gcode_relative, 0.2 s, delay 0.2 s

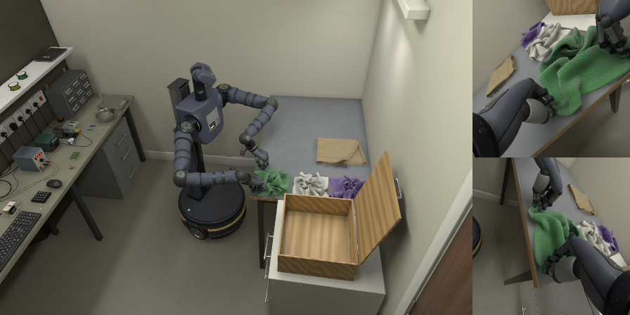R 527 -238 18, 1 0 -100, 37 93 0, 1, tips 16 37 125, 22 52 126, 7 54 127, -13 47 121, -27 49 110. L 480 -54 18, 1 0 -100, -99 -15 -1, 0, tips 14 -40 125, 20 -56 125, 1 -52 126, -13 -48 122, -28 -49 110. Base. Camera 1193 -1453 1517, -40 63 -67, 87 49 -7

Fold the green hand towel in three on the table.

T1 G91 G1 X0.2 Y-0.2 Z12.4 A0.0 B0.0 C0.0 S0.0
T2 G91 G1 X0.1 Y-0.2 Z11.9
T2 M100 (index) -0.5 1.2 -0.6
T2 M100 (middle) 0.3 1.1 -0.3
